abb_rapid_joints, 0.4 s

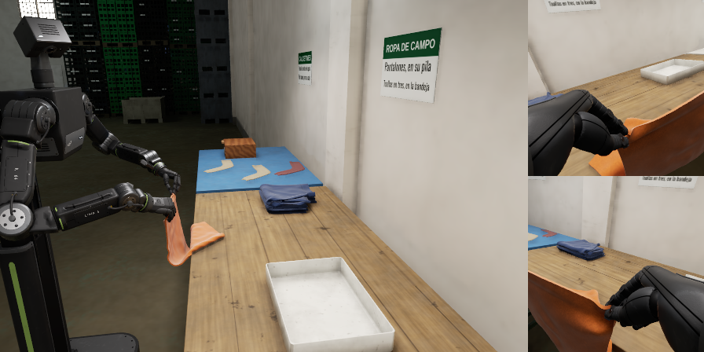R joints -7 34 -16 117 48 -41 20, 438 -129 979, 8 58 -81, 97 15 21, 0, tips 13 36 105, 18 45 106, 2 43 107, -10 39 102, -23 39 92. L joints 3 53 -36 118 34 -27 50, 435 135 979, 10 -58 -81, -97 13 -21, 0, tips 12 -31 105, 19 -43 106, 6 -42 106, -11 -38 103, -24 -39 92. Torso joints 882. Base. Camera 604 -1399 1470, 14 95 -28, 99 -15 -1
T_ROB_R: MoveAbsJ [-7.4,34.1,-15.6,117.2,47.5,-41.0,20.1], vmax, fine, tool0;
T_ROB_R: g_MoveTo 0.0;
T_ROB_R: Set_thumb [12.9,36.2,105.0];
T_ROB_R: Set_index [17.6,45.2,106.4];
T_ROB_R: Set_middle [2.0,42.8,106.9];
T_ROB_R: Set_ring [-10.4,38.7,102.4];
T_ROB_R: Set_little [-22.7,39.5,91.9];
T_ROB_L: MoveAbsJ [3.0,52.6,-36.0,117.9,33.8,-26.5,49.7], vmax, fine, tool0;
T_ROB_L: g_MoveTo 0.0;
T_ROB_L: Set_thumb [12.4,-31.2,105.1];
T_ROB_L: Set_index [18.8,-42.7,105.7];
T_ROB_L: Set_middle [5.7,-41.9,106.2];
T_ROB_L: Set_ring [-10.7,-38.4,102.6];
T_ROB_L: Set_little [-23.5,-39.4,92.1];
Set_torso [882.0];
Set_base [0.0,0.0,0.0];

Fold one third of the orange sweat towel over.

T_ROB_R: MoveAbsJ [-7.5,34.0,-15.9,116.1,47.9,-40.1,19.1], vmax, fine, tool0;
T_ROB_R: Set_thumb [17.3,69.7,85.8];
T_ROB_R: Set_index [16.2,24.6,96.9];
T_ROB_R: Set_middle [4.6,30.2,99.7];
T_ROB_R: Set_ring [-10.4,38.6,102.4];
T_ROB_R: Set_little [-22.6,39.5,91.9];
T_ROB_L: MoveAbsJ [2.8,52.3,-36.3,117.0,33.8,-25.8,49.1], vmax, fine, tool0;
T_ROB_L: Set_thumb [17.6,-66.1,85.9];
T_ROB_L: Set_index [15.0,-22.9,95.7];
T_ROB_L: Set_middle [4.0,-31.0,100.0];
T_ROB_L: Set_ring [-10.6,-39.1,102.5];
T_ROB_L: Set_little [-23.5,-39.3,92.0];
Set_torso [838.7];
Set_base [0.0,-0.1,0.0];
